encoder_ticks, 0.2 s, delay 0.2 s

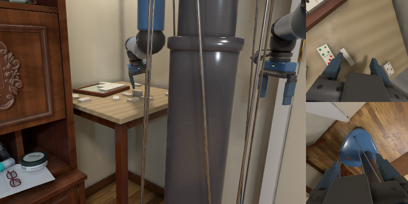R joints -4 -47 135 0 -88 54, 154 -210 893, 0 0 -100, -76 -65 0, 94. L joints 35 -8 100 15 -74 -3, 421 386 843, 40 -2 -92, 50 -83 24, 72. Torso joints 773. Base. Camera -712 -74 1078, 91 31 -26, 33 -94 2
2003,1508,3589,2049,1046,2658,94,2444,1960,3185,2217,1209,2009,72,773,0,0,2048

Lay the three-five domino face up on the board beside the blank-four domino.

2003,1509,3588,2049,1046,2658,94,2363,2044,3127,2077,1063,2509,72,773,0,0,2048
